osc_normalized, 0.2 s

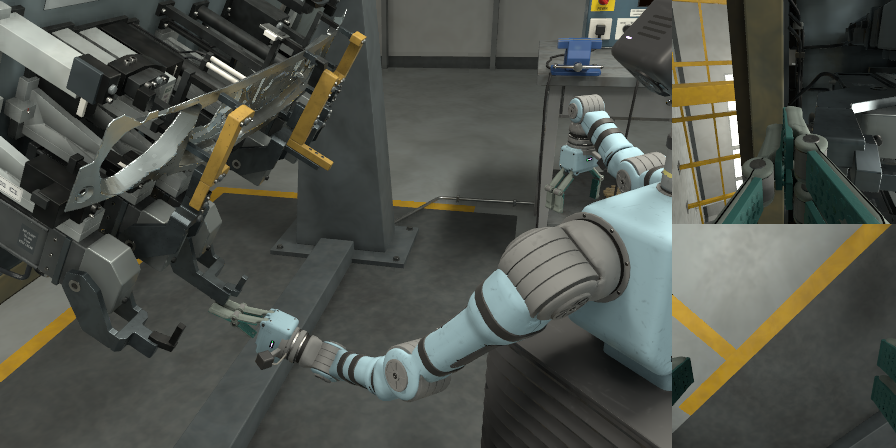R 521 -387 752, 0 0 -100, 0 100 0, 120. L 571 484 730, 66 65 37, -26 -26 93, 0. Camera -425 730 1373, 81 -41 -43, -47 -88 -5

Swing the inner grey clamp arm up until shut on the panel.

[0.000, 0.000, 0.000, 0.000, 0.000, 0.000, -1.00, -0.019, -0.021, 0.025, 0.000, 0.000, 0.000, 1.00]
